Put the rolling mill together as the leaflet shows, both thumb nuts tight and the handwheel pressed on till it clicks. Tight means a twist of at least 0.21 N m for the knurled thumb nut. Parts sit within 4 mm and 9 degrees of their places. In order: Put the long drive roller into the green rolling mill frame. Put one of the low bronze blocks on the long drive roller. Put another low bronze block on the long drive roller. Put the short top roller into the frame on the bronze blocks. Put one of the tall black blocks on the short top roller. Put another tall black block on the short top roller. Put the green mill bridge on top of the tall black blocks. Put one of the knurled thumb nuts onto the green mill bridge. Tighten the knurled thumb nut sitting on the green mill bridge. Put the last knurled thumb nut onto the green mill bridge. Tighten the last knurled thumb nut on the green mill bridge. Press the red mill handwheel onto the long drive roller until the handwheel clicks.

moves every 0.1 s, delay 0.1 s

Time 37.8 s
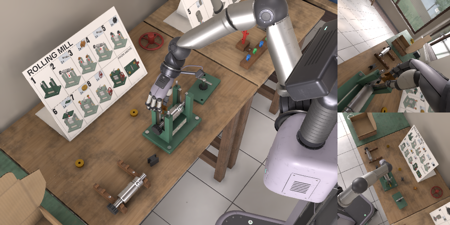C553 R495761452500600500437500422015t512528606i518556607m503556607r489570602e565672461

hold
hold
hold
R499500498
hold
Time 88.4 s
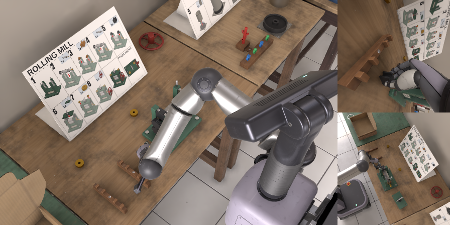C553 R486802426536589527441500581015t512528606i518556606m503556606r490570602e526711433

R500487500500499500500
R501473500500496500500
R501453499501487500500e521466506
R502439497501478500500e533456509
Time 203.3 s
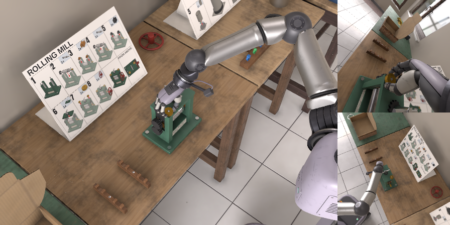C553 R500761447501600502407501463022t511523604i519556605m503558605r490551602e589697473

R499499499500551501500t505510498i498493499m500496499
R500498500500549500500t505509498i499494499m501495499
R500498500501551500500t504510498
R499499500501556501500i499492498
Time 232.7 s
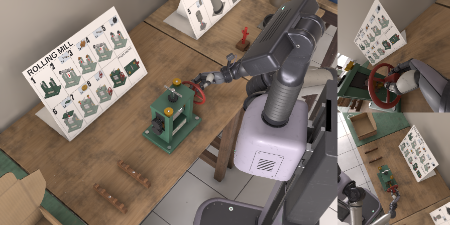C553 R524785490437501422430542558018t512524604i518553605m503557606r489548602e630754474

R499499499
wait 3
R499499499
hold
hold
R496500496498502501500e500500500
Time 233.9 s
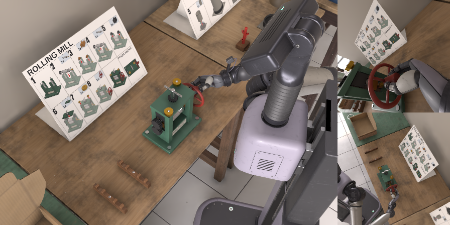C553 R522786488435497425431542558018t513524604i517553605m502557606r489548602e630754474

R494500493e499496506
R495499495
hold
hold
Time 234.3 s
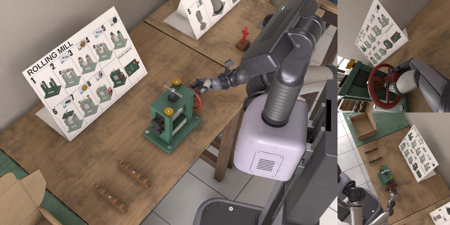C553 R521786485434495425431542558018t513524604i517553605m503557606r489548602e629753475

R499499499
hold
hold
R496499496
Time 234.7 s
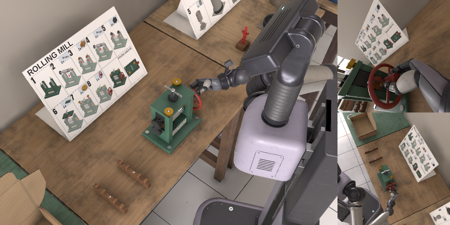C553 R521786485434495425431542558018t513524604i517553605m502557606r489548602e629753475

R493499493e499497505
R492499491e498496507
R492499491e498495508
R493499493e499497506
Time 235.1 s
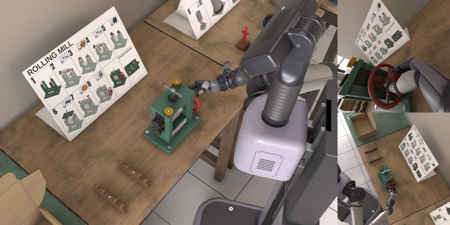C553 R519786483434495425431542558018t513524604i517553605m503557606r489548602e629752477

R494499494e498497506
R495499495e498497506
R495499494t502519494i500490497m501488496e498496506
Rt502520493i500489497e499496505
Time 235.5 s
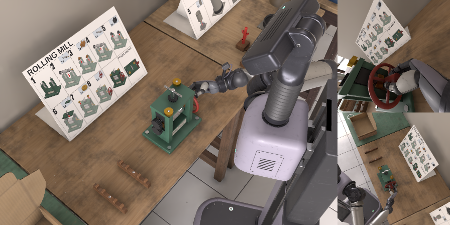C553 R518786482434495425431542559018t513524604i517553605m503557605r489548602e628751479

R496499496t502521493
R498499498500500500500
R499499500t502520493i499491497e500495504
R501499502t501519494m502489496e500494504
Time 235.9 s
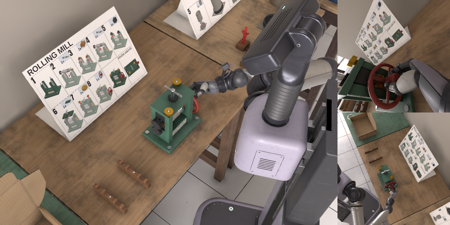C553 R518786482433495426431542559018t513524604i518552605m502557605r489548602e628749480

R503499504t501518494i499492497e500493504
Rt501517495
Rm501490496
R502499503t501516495i499492497
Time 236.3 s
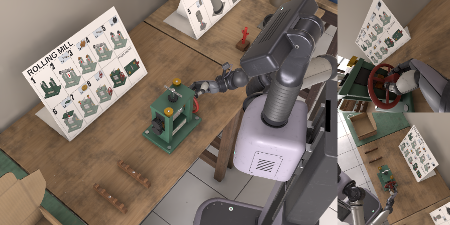C553 R518786482434495425431542559018t512524604i518553605m503557606r489548602e628748481

Rt502517495
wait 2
R501499501t501514496i500493498m501492497
R500499501t500505499i500498499m500497499
Rt500499500i500501500m500501500r500501500
R502500502t500498500i500502500m500502500r500502500
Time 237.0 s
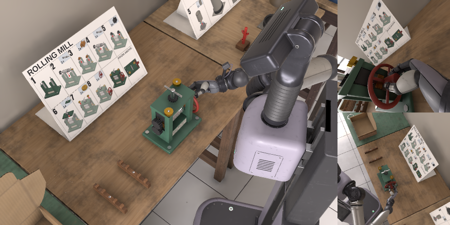C553 R518786482434495425431542559020t512523605i518554605m503558606r489548602e628747481

R507500508t500497500i500503500m500503500r500504500
R514501514t500496500i500504500m500504500r500505500e503489501
R519501520t500489500i500512500m500510500r500515500e503486502
R522499524t501485500i500516500m500513499r500520500e502483504
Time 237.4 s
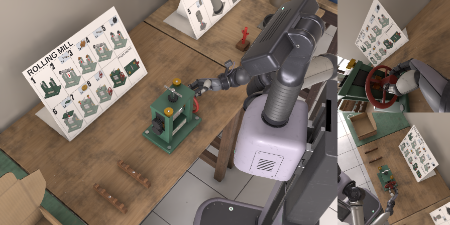C553 R522786486433495425431542559028t512519605i518558605m503562606r489553602e629746481

R522492525m500510499e504482501
R521484523i500507500r501510500
R517478519
R513477515
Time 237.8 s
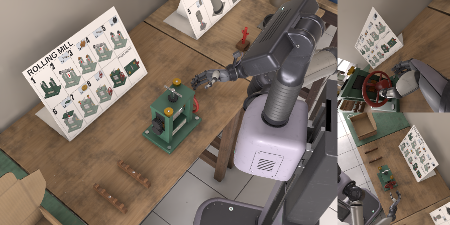C553 R529783495434496425431542559054t513506605i518572605m503573605r489572602e630740481

R507484509
hold
R500498500
hold
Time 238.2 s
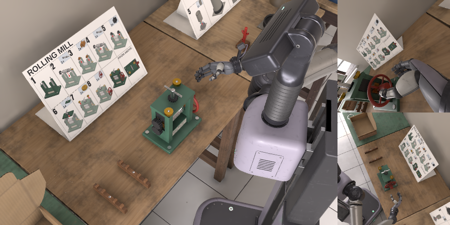C553 R532778498434495425431542559055t513505605i518573605m503574605r490573602e631735480

hold
hold
hold
hold
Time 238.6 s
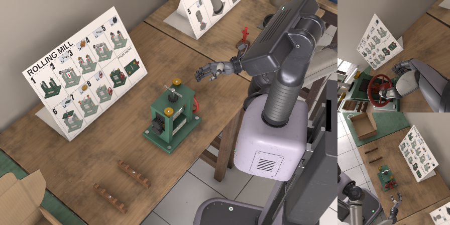C553 R532778498434495425431542559055t513505605i518573605m503574605r490573602e631735480

hold
hold
hold
hold
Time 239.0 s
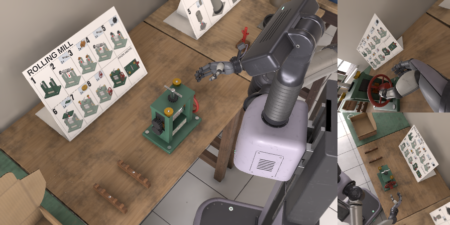C553 R532778498434495425431542559055t513505605i518573605m503574605r490573602e631735480

done
